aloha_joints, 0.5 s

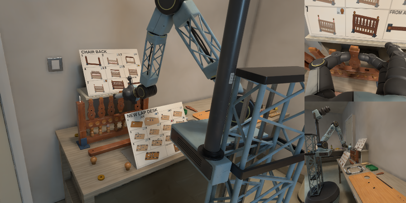R joints -49 33 -18 134 15 -51 99, 683 319 1029, 88 27 -40, 28 -96 -3, 19, tips 0 -24 158, 30 93 177, 0 18 160, -30 93 177. Torso joints 534. Base. Camera -519 640 1469, 85 -38 -35, -39 -92 6
[-0.855, 0.580, -0.317, 2.344, 0.254, -0.885, 1.721, 0.13, 0.000, -0.024, 0.158, 0.030, 0.093, 0.177, 0.000, 0.018, 0.160, -0.030, 0.093, 0.177, 0.534, 0.000, 0.000, 0.000]

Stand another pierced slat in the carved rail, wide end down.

[-0.793, 0.559, -0.297, 2.332, 0.116, -0.820, 1.762, 0.03, 0.000, -0.013, 0.152, 0.030, 0.093, 0.177, 0.000, 0.002, 0.151, -0.030, 0.093, 0.177, 0.534, 0.000, 0.000, 0.000]
